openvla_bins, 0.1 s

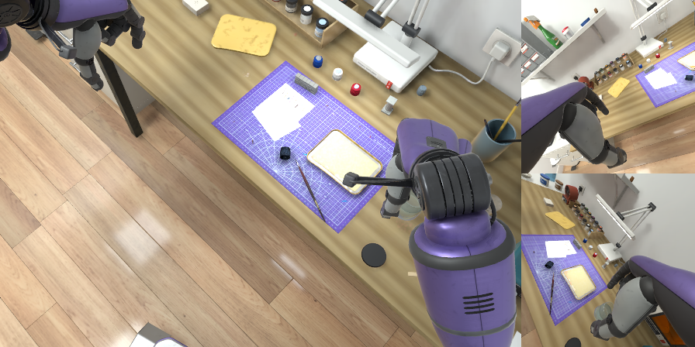R 284 15 981, -1 44 90, 29 -86 43, 72, tips 26 12 218, 27 145 219, 11 76 130, -17 70 116, -37 68 104. L -324 -261 1047, -2 43 90, -54 76 -37, 77, tips 27 -8 218, 27 -147 220, 11 -76 130, -17 -70 116, -37 -68 105. Camera 1078, 1 -43 -90

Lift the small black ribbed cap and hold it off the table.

122 125 129 128 123 118 87 128 130 128 128 125 128 128 128 128 128 128 128 128 128 128 132 130 130 128 130 135 98 128 125 128 128 131 128 128 128 128 128 128 128 128 128 128
